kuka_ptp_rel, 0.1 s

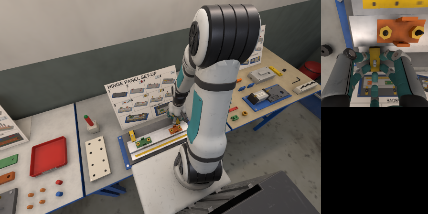R joints 18 17 140 0 22 -53, 375 -105 66, 0 0 -100, 82 57 0, 40, tips 0 -31 146, 30 -8 146, 14 16 146, -18 26 145, -18 -5 145. Torso joints 733. Base. Head -23 55. Camera 7 158 818, 52 -23 -82, -40 -92 0

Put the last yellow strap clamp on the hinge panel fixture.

PTP_REL {A1 0.02, A2 -0.67, A3 0.03, A4 0.01, A5 0.64, A6 -0.03}
GRIP(40.4)
SET_ring({ring_x 0.9, ring_y -1.0, ring_z 0.0})
